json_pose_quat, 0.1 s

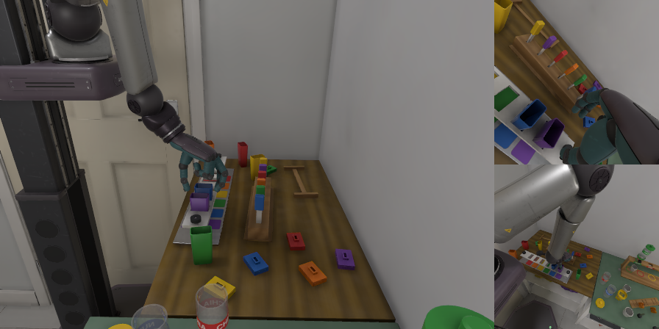R 361 -174 129, 0 -15 -99, 100 3 0, 58, tips 15 10 125, 24 84 126, 7 83 126, -10 41 62, -22 39 56. Camera 438 -843 493, 4 91 -42, 100 -4 1
{"arm": {"position": [0.361, -0.174, 0.129], "rotation": [0.053, 0.696, 0.715, -0.052], "gripper": 0.058, "thumb": [0.015, 0.010, 0.125], "index": [0.024, 0.084, 0.126], "middle": [0.007, 0.083, 0.126], "ring": [-0.010, 0.041, 0.062], "little": [-0.022, 0.039, 0.056]}}

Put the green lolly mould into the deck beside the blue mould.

{"arm": {"position": [0.365, -0.243, 0.126], "rotation": [0.090, 0.663, 0.739, -0.080], "middle": [0.007, 0.084, 0.126], "ring": [-0.010, 0.041, 0.064], "little": [-0.021, 0.038, 0.057]}}
